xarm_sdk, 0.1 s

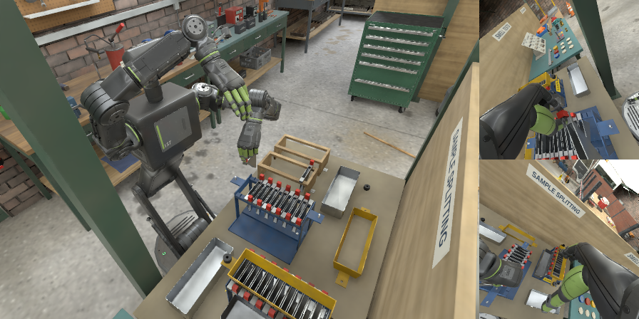R 427 9 624, 0 0 -100, 100 0 0, 96, tips 15 -12 123, 21 106 124, 4 106 125, -13 107 122, -28 104 102. L 405 82 363, 0 0 -100, -33 94 0, 3, tips 15 -33 125, 16 -57 126, 6 -45 63, -10 -43 56, -22 -42 51. Base. Camera 892 -489 1024, -50 55 -67, 77 64 -5
right.set_servo_cartesian([427.5, 9.1, 624.2, -179.9, 0.1, 90.0])
right.set_gripper_position(850)
right.move_thumb(15.0, -12.0, 123.1)
right.move_index(21.1, 105.6, 124.2)
right.move_middle(4.0, 106.3, 125.3)
right.move_ring(-12.5, 106.7, 121.6)
right.move_little(-28.1, 104.4, 102.2)
left.set_servo_cartesian([405.4, 82.3, 362.8, -180.0, -0.2, -160.6])
left.set_gripper_position(30)
left.move_thumb(15.4, -32.6, 124.7)
left.move_index(15.9, -56.9, 125.5)
left.move_middle(6.4, -45.0, 62.8)
left.move_ring(-10.0, -43.3, 55.8)
left.move_little(-21.7, -41.7, 50.7)
base.move(0.0, 0.0, 0.0)

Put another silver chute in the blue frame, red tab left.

right.set_servo_cartesian([427.3, 8.5, 624.3, -179.9, 0.0, 90.0])
right.move_thumb(14.9, -12.0, 123.1)
left.set_servo_cartesian([404.1, 49.4, 337.3, -180.0, -0.2, -170.8])
left.set_gripper_position(0)
left.move_thumb(16.1, -45.0, 120.8)
left.move_index(17.5, -46.9, 121.9)
left.move_middle(6.4, -45.1, 62.8)
left.move_ring(-10.1, -43.5, 55.6)
left.move_little(-21.3, -41.7, 50.7)
base.move(0.1, -0.2, 0.0)
